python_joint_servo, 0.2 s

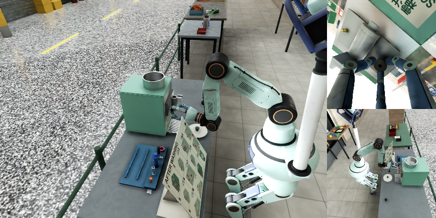R joints 4 44 136 11 -103 -95, 516 -84 948, 97 -24 7, 25 96 -12, 27, tips 0 -23 147, 17 9 145, -20 9 146. Torso joints 242. Base. Camera 302 924 1714, 21 -78 -59, -97 -24 -4
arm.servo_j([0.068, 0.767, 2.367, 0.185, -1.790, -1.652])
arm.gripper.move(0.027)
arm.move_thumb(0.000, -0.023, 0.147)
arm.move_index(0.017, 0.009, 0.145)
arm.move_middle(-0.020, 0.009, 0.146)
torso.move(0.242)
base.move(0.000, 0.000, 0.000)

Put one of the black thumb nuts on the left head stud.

arm.servo_j([0.068, 0.770, 2.366, 0.185, -1.790, -1.135])
arm.gripper.move(0.012)
arm.move_thumb(0.000, -0.012, 0.142)
arm.move_index(0.010, 0.004, 0.142)
arm.move_middle(-0.012, 0.006, 0.143)
